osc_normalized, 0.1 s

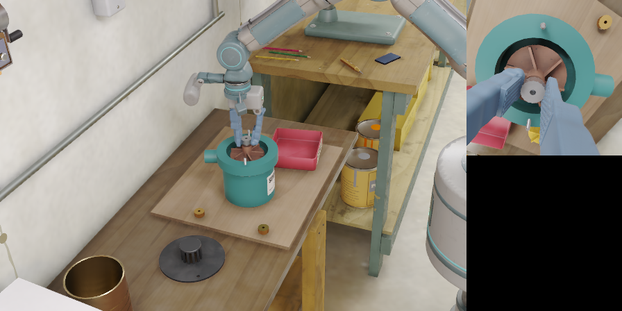R 635 155 182, 0 0 -100, 95 30 0, 25. Base. Camera -58 1294 1017, 45 -70 -55, -86 -50 -6

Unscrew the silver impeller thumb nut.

[-0.005, 0.008, 0.000, 0.004, 0.004, 0.198, 0.99, 0.000, 0.000, 0.000]
